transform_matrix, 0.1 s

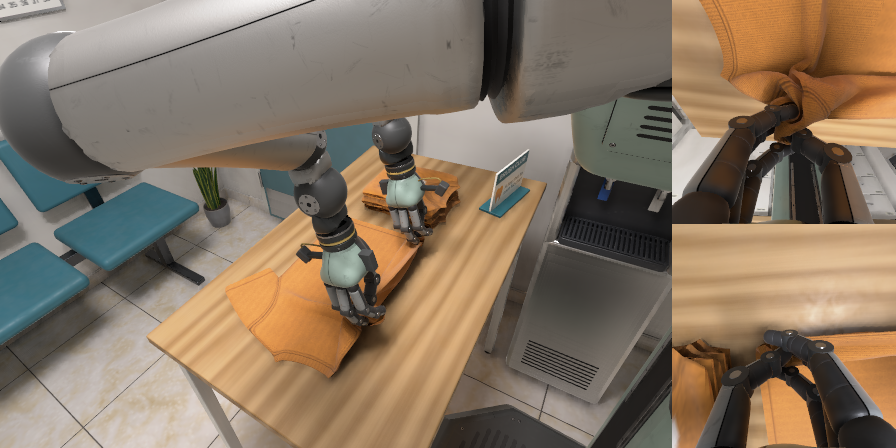R 381 -130 65, -27 -2 -96, -6 100 0, 0, tips 0 0 141, 23 -12 140, 0 13 151, -23 -11 141. L 340 133 95, -28 -2 -96, 6 -100 1, 0, tips 0 5 141, 23 6 142, 0 -11 148, -23 12 141. Base. Camera 84 481 618, 52 -60 -61, -79 -60 -8
right matrix: -0.959 -0.061 -0.275 0.381 -0.059 0.998 -0.017 -0.130 0.276 0.000 -0.961 0.065; gripper: 0.000; thumb: 0.000 0.000 0.141; index: 0.023 -0.012 0.140; middle: 0.000 0.013 0.151; ring: -0.023 -0.011 0.141
left matrix: 0.959 0.060 -0.277 0.340 0.056 -0.998 -0.024 0.133 -0.278 0.008 -0.961 0.095; gripper: 0.000; thumb: 0.000 0.005 0.141; index: 0.023 0.006 0.142; middle: 0.000 -0.011 0.148; ring: -0.023 0.012 0.141
base: 0.000 0.000 0.000

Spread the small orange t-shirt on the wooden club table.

right matrix: -0.940 -0.061 -0.335 0.391 -0.056 0.998 -0.025 -0.130 0.336 -0.004 -0.942 0.063; thumb: 0.000 0.014 0.132; middle: 0.000 -0.012 0.139; ring: -0.023 -0.012 0.141
left matrix: 0.940 0.057 -0.337 0.357 0.050 -0.998 -0.029 0.136 -0.338 0.011 -0.941 0.090; thumb: 0.000 -0.009 0.133; index: 0.023 0.008 0.140; middle: 0.000 0.010 0.139; ring: -0.023 0.013 0.141
